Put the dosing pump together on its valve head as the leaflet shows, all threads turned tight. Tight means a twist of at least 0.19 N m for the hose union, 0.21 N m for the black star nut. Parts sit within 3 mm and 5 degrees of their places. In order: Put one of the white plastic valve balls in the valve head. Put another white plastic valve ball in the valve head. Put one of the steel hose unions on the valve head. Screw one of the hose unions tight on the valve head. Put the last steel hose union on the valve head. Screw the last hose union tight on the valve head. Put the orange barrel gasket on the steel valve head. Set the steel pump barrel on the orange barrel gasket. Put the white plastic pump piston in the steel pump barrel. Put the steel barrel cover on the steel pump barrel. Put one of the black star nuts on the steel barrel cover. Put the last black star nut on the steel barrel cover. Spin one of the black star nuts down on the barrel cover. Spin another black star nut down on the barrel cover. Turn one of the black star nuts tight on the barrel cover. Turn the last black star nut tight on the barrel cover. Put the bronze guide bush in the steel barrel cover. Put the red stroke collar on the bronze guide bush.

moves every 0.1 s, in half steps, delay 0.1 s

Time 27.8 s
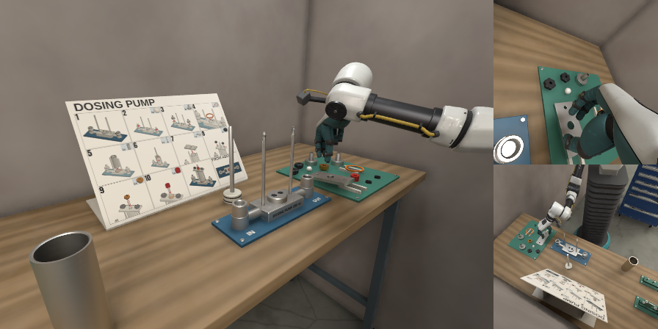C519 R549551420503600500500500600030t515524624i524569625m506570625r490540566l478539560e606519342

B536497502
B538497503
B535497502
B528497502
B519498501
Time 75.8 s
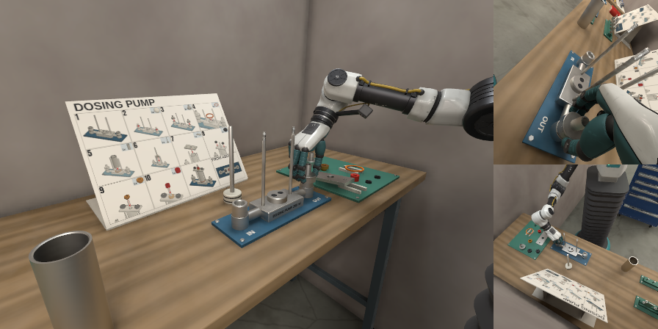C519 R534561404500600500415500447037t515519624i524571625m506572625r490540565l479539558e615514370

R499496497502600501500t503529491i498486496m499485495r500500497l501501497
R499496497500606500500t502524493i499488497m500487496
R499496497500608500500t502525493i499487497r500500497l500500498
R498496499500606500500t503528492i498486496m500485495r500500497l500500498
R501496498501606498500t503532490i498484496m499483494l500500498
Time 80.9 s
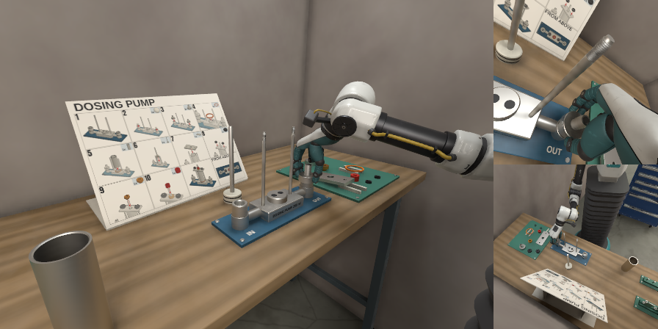C519 R534561404500600500454500589036t511522624i525573625m507574625r490542557l478541552e610530337

R501496498500540500500
R501496498500526500500t512532489r500501499
hold
Rt515532489
R501496498500504500500
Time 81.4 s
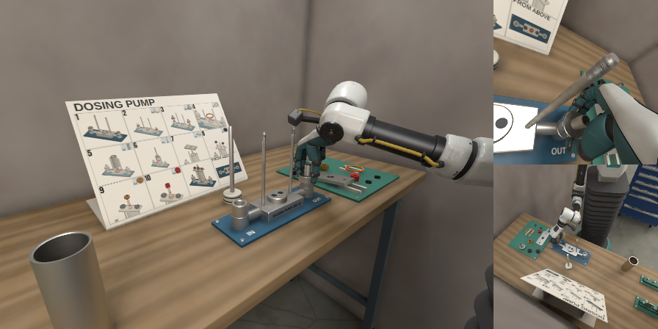C519 R534561404500600500476500597036t510522624i525572625m506574625r490543556l478542550e604530333

hold
Rt516532489i496484496
Rt509517497i498492499m499491498
Rt499500500i501500500m500499500
R501496498t500498500i500502500m500502500
Rt500496500i500504500m500504500
Rt502492500i499507500m500507500r500499502l500499501
Rt504494500m500505500r500497503l501498505
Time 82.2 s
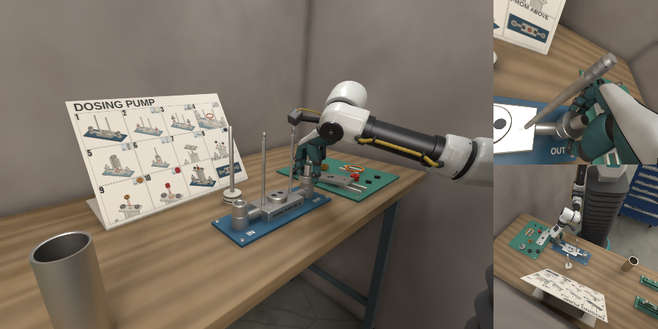C519 R535561404500600500477500597043t510519624i525576625m506577625r490543556l478542550e604530333

Rt504497500i499501500m500500499r500498506l500499504
Rm500498500r500499504l501498504
Rt502501500m500498500l500499504
Rr500500502l501499504
Rr500500502
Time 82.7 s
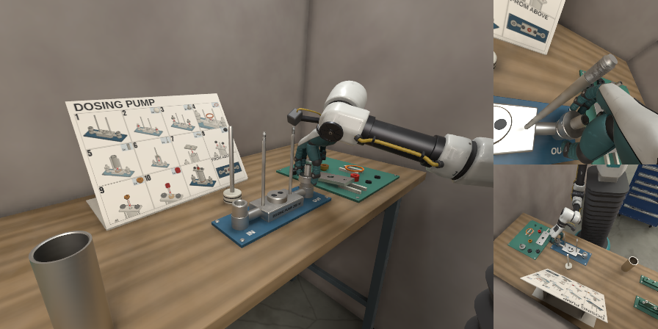C519 R534561404500600500478500597049t514514624i524578626m506579625r490540562l478539557e603530333

Rr500500502
Rr500500502l500500501
Rt500497500i500504500m500504500r500500502
Rr500500502
R500494500m500503500
R501478498
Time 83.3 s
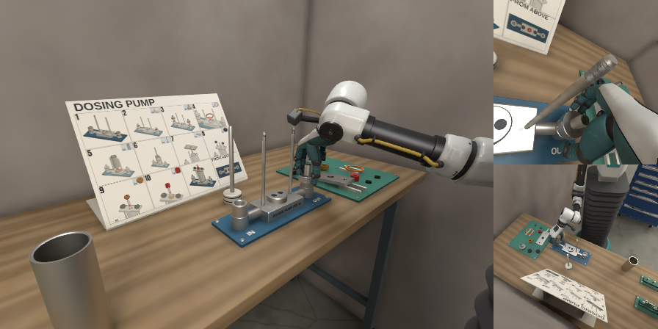C519 R534561404500600500478500597054t514512624i524582626m506582625r490540565l478539559e603530333

R501460498501498498500
R508452502501496498500
R516454509500492496500
R527454528500484491500
R532454550501476487500
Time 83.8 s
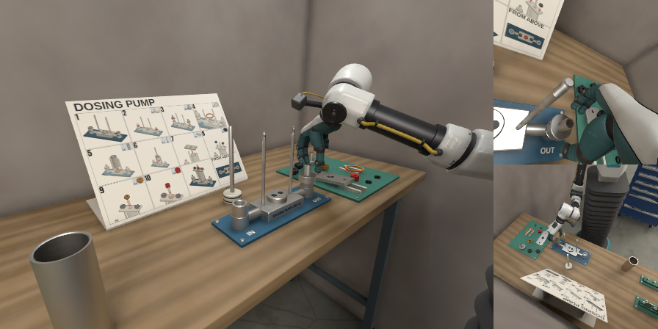C519 R536553405501600500475500597055t514512624i524582626m506582625r490540566l479539559e604529336

R531462578502468486500
R524474597504462486500
R518490609506460487500
R514502614507462490500
R514512614509466491500
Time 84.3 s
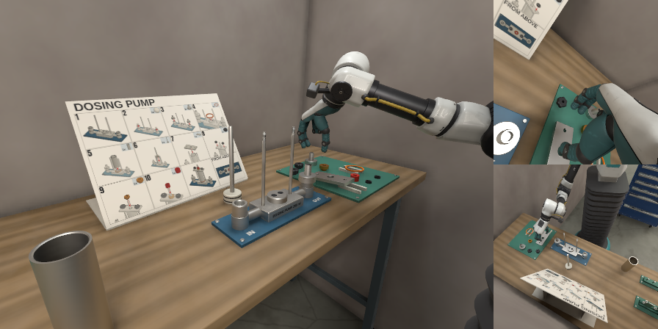C519 R544546428513599505447502584055t514512624i524582626m506582625r490540566l479539559e614521359

R516518610510468493500
R521526608509468495500
R524532606509470495500
R528536598508472497500
R527538585507476499500
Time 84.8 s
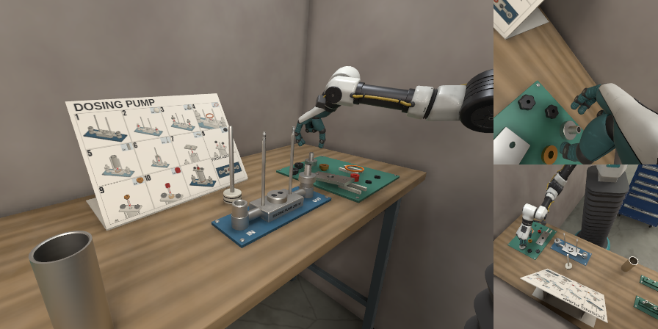C519 R548551454516598514427502569055t514512624i524582626m506582625r490540566l479539559e615510374

R524532564506484501500
R516526538504490500500
R507516514504494500500
hold
R500498496
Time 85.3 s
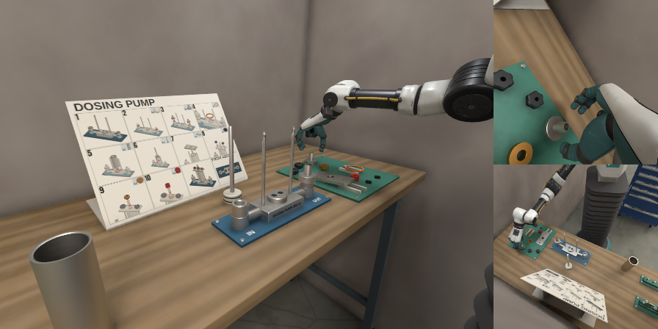C519 R553559469514597520419500558055t514512624i524582626m506582625r490540566l479539559e610506379

hold
hold
R501518498
R501538498
R502548496498500499500
R501540498
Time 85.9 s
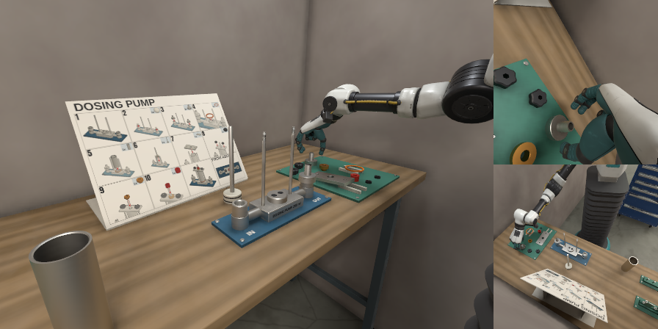C519 R553562469514597521418500558055t514512624i524582626m506582625r490540566l479539559e608506378

R502532496
R502522496
R502512496
hold
hold
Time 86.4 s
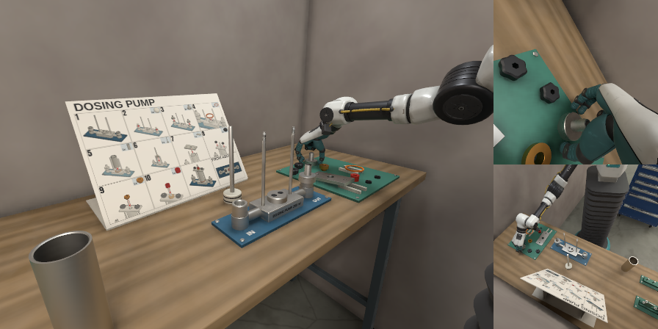C519 R553571469514597520418500558055t514512624i524582625m506582625r490540566l479539559e603507377

Rt501507500i500494500m500494500
Rt501513500i500488500m500488500
Ri500488500m500488500
Rt500499500i500495500m500496500
Rt500506498i499499499m500499498r500500499l500500499
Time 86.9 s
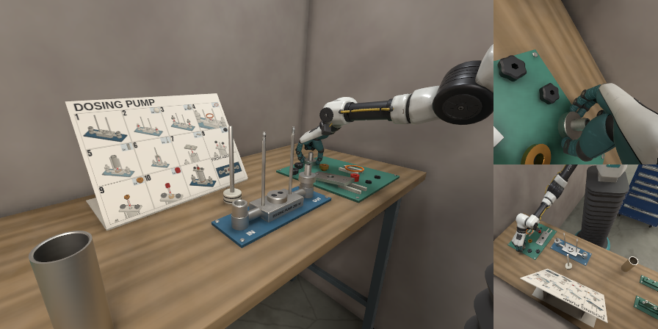C519 R553571469514597520418500558040t515519625i524574626m506574626r490540566l479539559e603507377

Rt501516496i499496498m500495497r500500497l501500497
R502496495t502523495i499493498m500492497
R502478496t501519496i499491499r500500497l501501497
R499456493t501520495i499488498m499488497r500500497l501501497
R491424485499492497500t501519496
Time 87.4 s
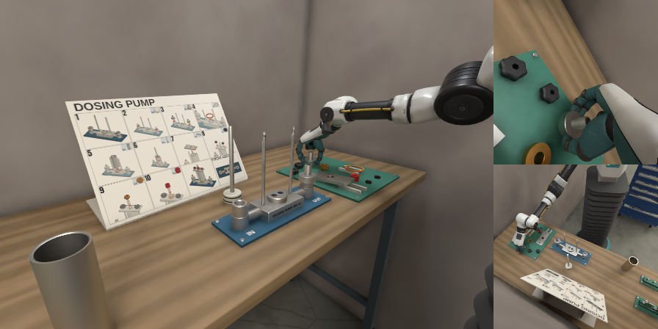C519 R553570469515597520419500558038t516522624i524575625m506575625r490540562l479540556e604507377

R485402471497486497500r500500497l500500498
R475392458499482497500t501520495l500500498
R470400445500480500500i499490498r500501497l500500498
R468426439501482503500
R471456443500486504500
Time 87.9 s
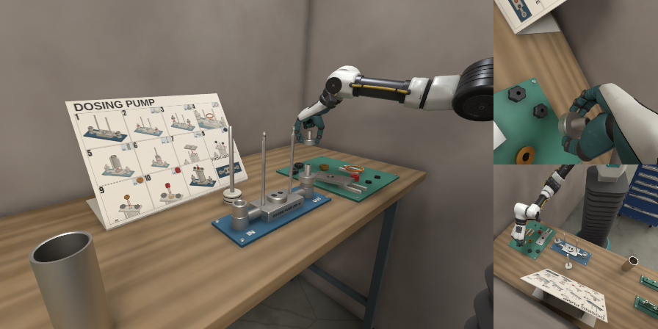C519 R548548460513597522412502547037t516521624i524573625m505573625r490541558l479540553e615505379

R479488455500488504500t500521495r500501499l500501499
R485508471499492502500
R491510485
Rm501489497r499501499l500501499
hold
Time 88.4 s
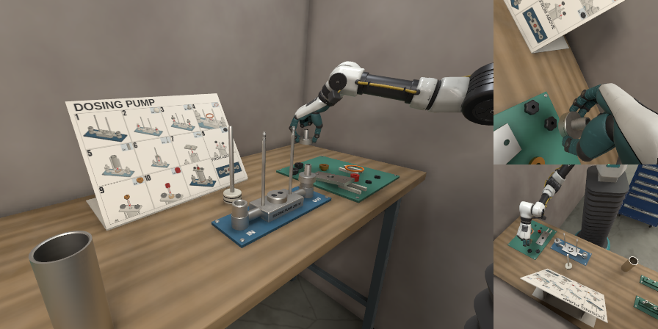C519 R544547453510597522409500541037t515521624i524573625m505574625r490542557l479541551e618507377

hold
B500501500
B501508500
B503521500
B505536499
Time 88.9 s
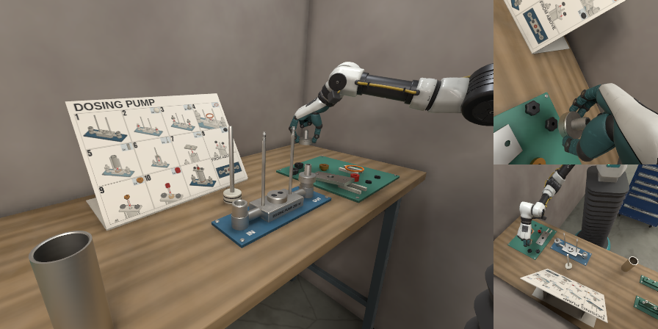C519 R543547452510597522409500541037t514521624i524573625m507574625r490542556l478542551e617507376

B506548499
B507556499
B507559500
B507556500
R505500504t503521495r500501500 B506548499
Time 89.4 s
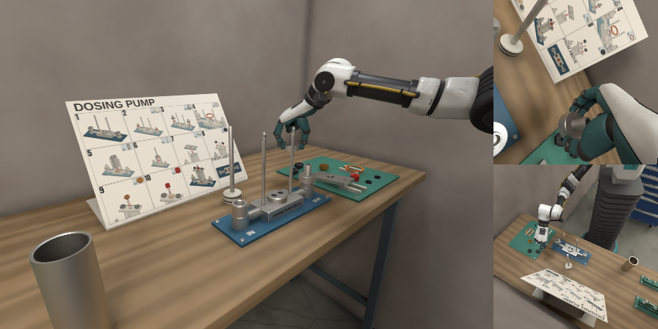C519 R526546427510597523409500541037t514521624i524573625m507574625r490542556l478542551e603507355

B505538499
B503524500
hold
hold
hold
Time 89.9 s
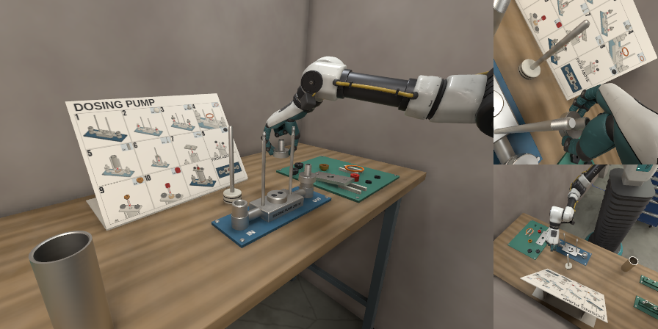C519 R518546415510597523409500541037t516521624i524573625m507574625r490543556l478542551e593507341

hold
hold
hold
hold
hold
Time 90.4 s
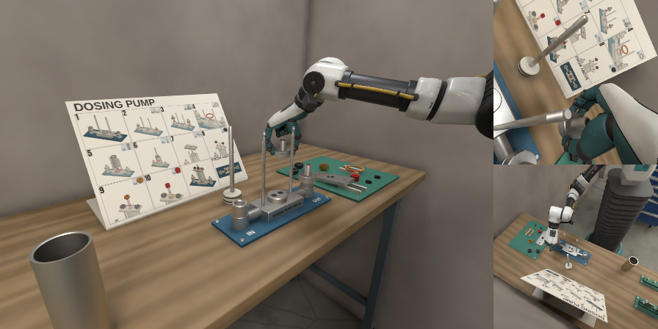C519 R519547416510597522409500541037t516521624i524573625m507574625r490543556l478542551e593507341

hold
hold
hold
R495476491500498500500
R489456482501494498500
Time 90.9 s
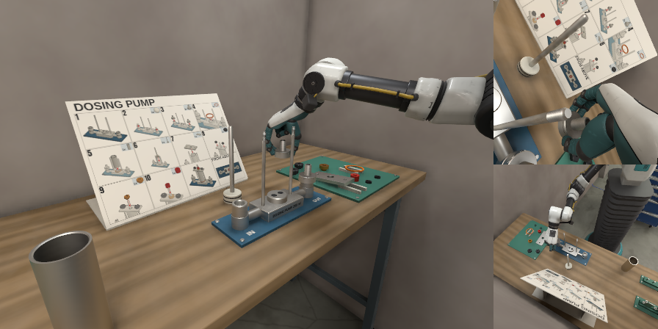C519 R519547416510597522409500541037t516521624i524573625m507574625r490543556l478542551e593507341

R471432467501488498500
R456422452499482497500
R440418438499476497500
R429426428499472497500
R422442421498470499500
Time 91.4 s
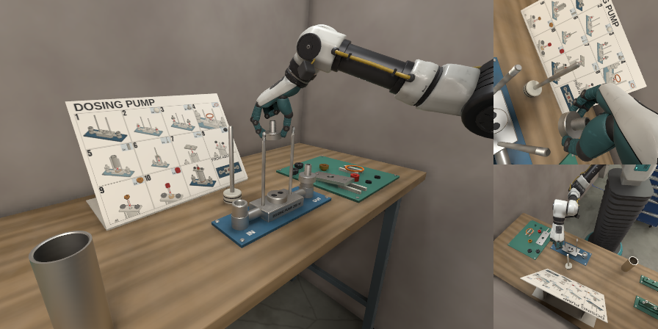C519 R511532408509597523405502530037t516521624i524573625m507574625r490543556l478542551e589506342

R417458416500468500500
R420480411500466500500
R423500408499466502500t500521495
R440522414499468502500
R457540421501472503500
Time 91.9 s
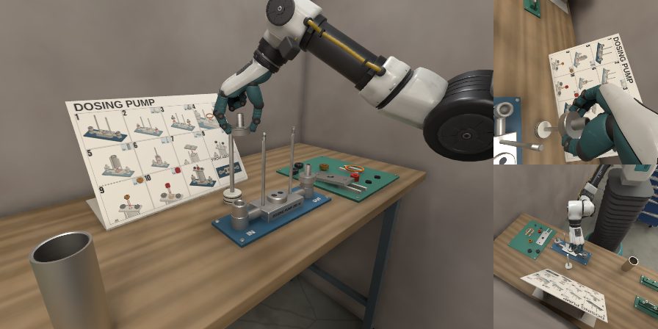C519 R489525385502597525400502499037t515521624i524573625m507574625r490543556l478542551e570511334

R479558431501476503500
R498572437498480504500
R517582448499486502500
R530586459499490502500
R528572473
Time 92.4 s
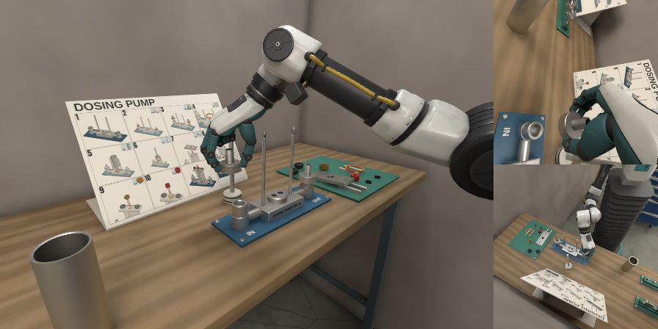C519 R486540371496597525402500483037t515521624i524573625m507574625r490543556l478542551e570520322

R520550485
R510524493
hold
hold
R499496497
Rt502521495
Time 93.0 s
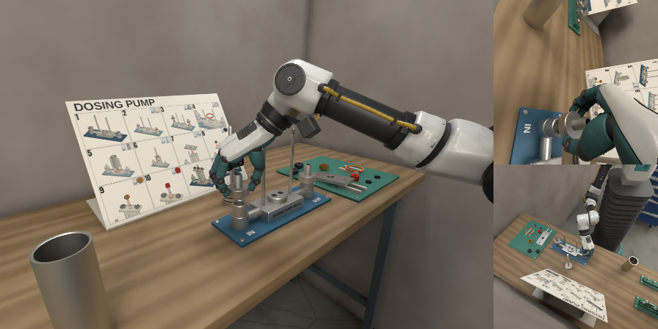C519 R490552368495597524402500481037t515521624i524573625m507574625r490543556l478542551e577523317

R502502496
R505510498498498504500
R505520498497498503500
R503520497
R500518496
R500514496
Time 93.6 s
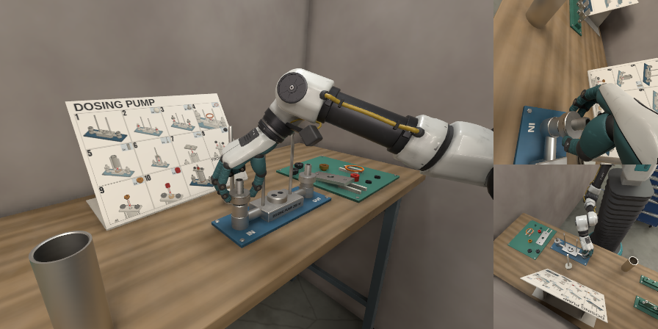C519 R490556368493597522402498480037t515521624i524573625m507574625r490543556l478542551e579523317

R501510498500506500500
R501502498500516500500
R499498497502536501500
R497498497502562501500
R497498497500584500500
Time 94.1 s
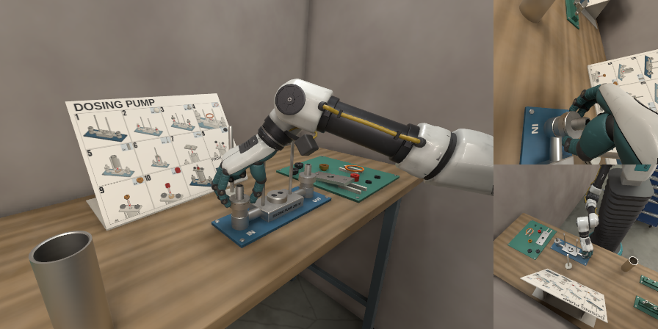C519 R490559368496597523400498491037t515521624i524573625m507574625r490543556l478542551e578525314

R496498498500596500500
R496498498501604498500
R496498498501612498500
R496498500501616498500
R497498501503622499500t503521495
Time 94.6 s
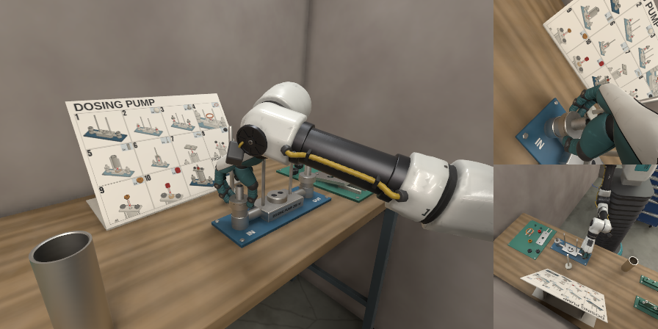C519 R490559367514597518426498567037t515521624i524573625m507574625r490543556l478542551e564527296

R497498501503624499500
R497498501501624498500
R499498502501620498500
R502498501501608498500
R502496501500596500500
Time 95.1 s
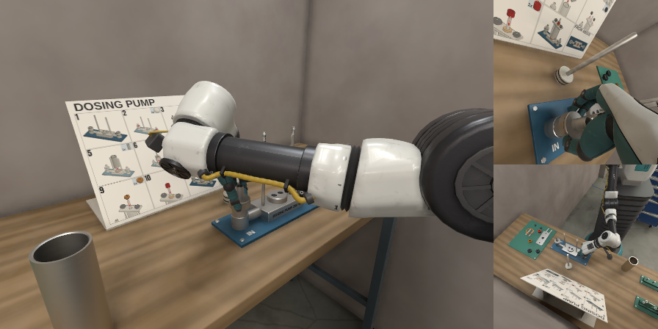C519 R490559368523597498520497598037t514522624i524573625m507574625r490543556l478542551e540515299

R503498499498584499500
R503496497498556499500
R502496496
hold
hold
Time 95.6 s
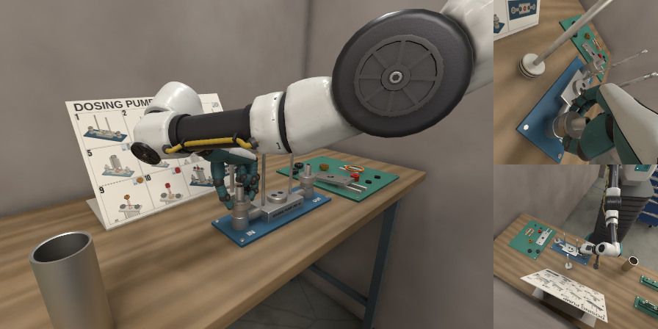C519 R490559368519597486571497571037t515522624i524574625m507574625r490543556l478542551e527499309

R501498498497498501500t503517496i498492499m499490497
R500500500495490502500t501506499i499497500m500496499
R498500499495472502500t500499500i500501500m500501500
R499500497497452501500t499497500i501503500m501503500
R498500495498426499500
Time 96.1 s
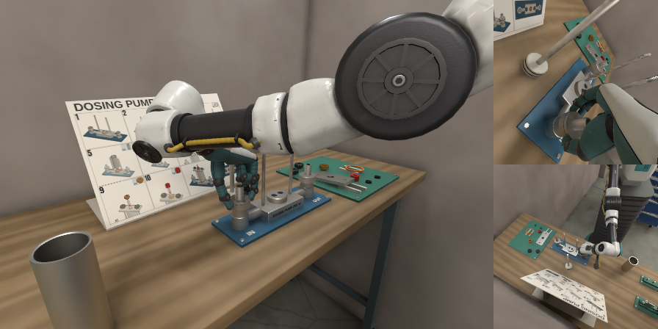C519 R490559368519597485565499576039t516520624i524574625m506575625r490543556l478542551e528501309

R499498493500406500500
R502496490500392500500t500499500i500499500
R502496490500390500500i500499500
R504496491500388500500t500499500r500500503l500499501
R503496493502388501500t500499500i499500500r500500504l501498505
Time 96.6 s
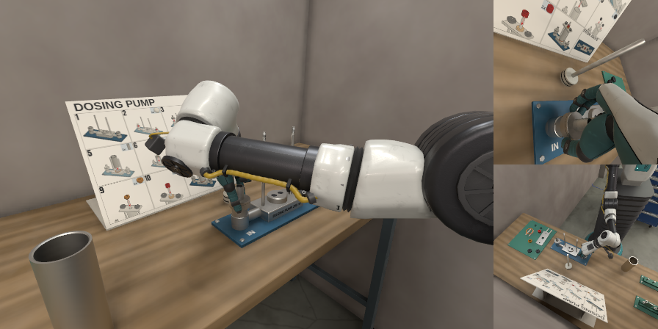C519 R489560367525597501491501600043t515518624i525576625m507577625r490543556l478542551e546519297

R505496494502386501500t500499500
R504496495500388500500r500498504l500499503
R504496495500390500500i500501500m499500500r500499502l500500502
R504498495500390500500r500500502
R506498496500392500500r500500502l500500502
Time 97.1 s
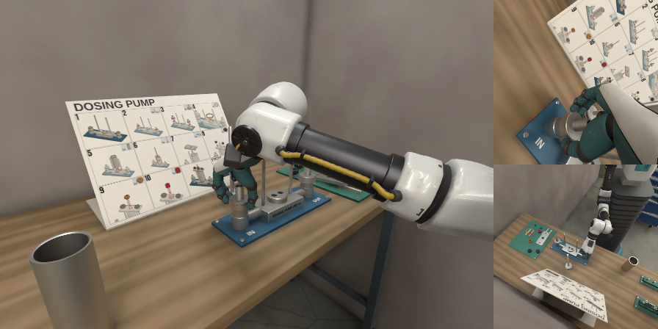C519 R490559367513597522413500549044t515517624i524576625m507577625r490542562l478540556e566527298

R505496498497394501500
R503496497497422501500r500500502l500500502
R501496498497462501500r500499501
Rr500499501
Rr500499501l501500501
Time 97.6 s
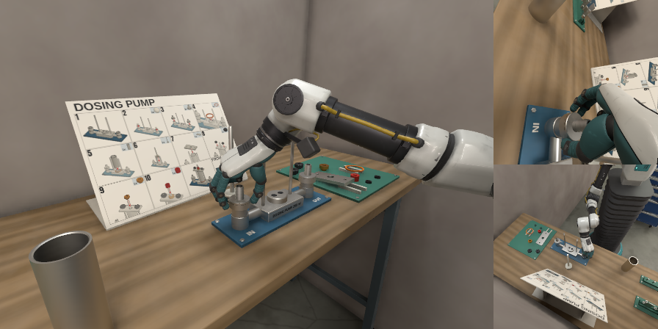C519 R490559367495597525402500480045t515517624i524577625m506577625r490542564l478540558e578525315

R501496498
Rt500500501i500492500m500492500r500499501
R501498498500502500500t500505500i500498500m500498500
Rt501517497i499493499m500493498r500500498l500500498
R501498498500504500500t502530492i498489497m500489496r500500497
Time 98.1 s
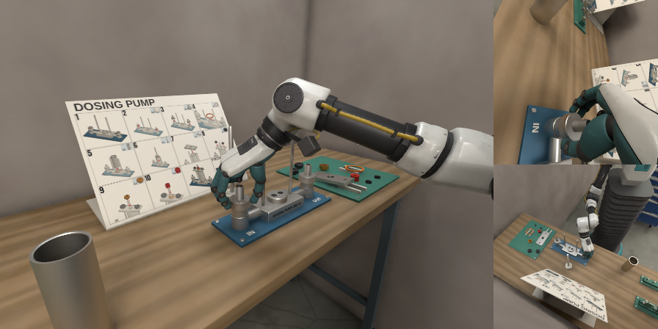C519 R490559367495597525402500480041t515517625i524573625m506574626r490540566l479539559e578524315

R499496497500514500500t503534489i498485496m500485494r500500497l501500497
R496496498500538500500t503532490m500485495r500500497
R495496498500562500500t503533489i498483496m500483494r500500497l501501498
R495496498500586500500r500500497l500500498
R494498499501598498500i498484496r500500497l500500498
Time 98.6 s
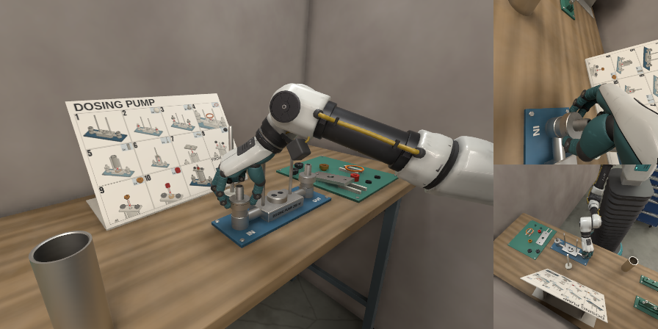C519 R490560367501597524400500503037t515521624i524572625m506573625r490540561l479540556e575526309

R494498499501608498500
R493498501503610499500t504533489m499483495r500501497l500501498
R495498502503612499500
R497498503503612499500
R498498504501612498500r500501499l500501498
